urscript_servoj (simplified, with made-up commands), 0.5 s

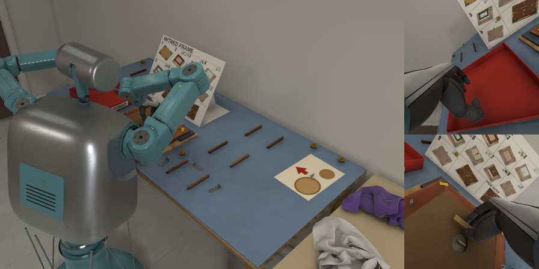R joints 132 13 -105 121 77 -91 132, 477 -31 49, -2 6 -100, 91 -40 -4, 9, tips 15 35 124, 24 58 125, 6 59 125. L joints 138 72 -112 118 75 -63 46, 562 319 82, 0 0 -100, -100 8 0, 27, tips 16 -17 106, 16 -77 108, 6 -43 74. Torso joints 124. Base. Camera -693 -819 973, 74 34 -58, 42 -91 0
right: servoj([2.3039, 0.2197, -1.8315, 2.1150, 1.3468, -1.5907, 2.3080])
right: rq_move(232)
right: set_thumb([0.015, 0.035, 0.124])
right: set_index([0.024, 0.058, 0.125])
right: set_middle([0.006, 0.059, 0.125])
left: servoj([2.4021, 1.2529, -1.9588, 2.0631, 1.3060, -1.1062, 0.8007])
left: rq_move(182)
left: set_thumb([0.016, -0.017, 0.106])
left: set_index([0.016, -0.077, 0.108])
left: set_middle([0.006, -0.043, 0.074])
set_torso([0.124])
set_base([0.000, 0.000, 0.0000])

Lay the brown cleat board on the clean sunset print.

right: servoj([2.3004, 0.2097, -1.8419, 2.1160, 1.3391, -1.5992, 2.3126])
right: rq_move(255)
right: set_thumb([0.017, 0.056, 0.116])
right: set_index([0.022, 0.048, 0.121])
right: set_middle([0.006, 0.051, 0.122])
left: set_index([0.015, -0.077, 0.108])
left: set_middle([0.006, -0.043, 0.073])
set_base([0.000, 0.000, -0.0002])
